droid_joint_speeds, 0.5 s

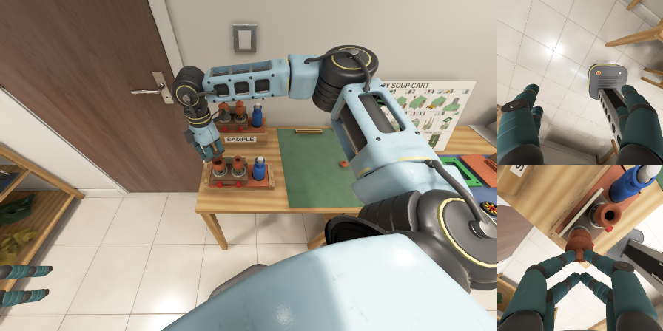R joints 102 29 -102 93 -79 84 45, 485 -90 189, -1 -1 -100, -96 -29 1, 7, tips 18 -13 131, 19 11 131, -19 7 129, -19 -7 129. L joints 145 99 -121 139 -76 111 -45, 292 331 258, 0 0 -100, 0 -100 0, 112, tips 19 66 131, 19 -66 131, -19 -66 131, -19 66 131. Torso joints 702. Base. Head -28 53. Camera 119 -33 593, 53 -29 -80, -47 -88 0

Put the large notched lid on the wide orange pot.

[-0.01, 0.00, 0.00, 0.00, -0.01, -0.01, 0.00, 1.00, 0.000, 0.000, 0.000, 0.000, 0.000, 0.000, 0.000, 0.000, 0.000, 0.000, 0.000, 0.000, 0.00, 0.00, 0.00, 0.00, 0.00, 0.00, 0.00, 0.00, 0.000, 0.000, 0.000, 0.000, 0.000, 0.000, 0.000, 0.000, 0.000, 0.000, 0.000, 0.000, 0.000, 0.000, 0.000, 0.000, 0.00, 0.00]
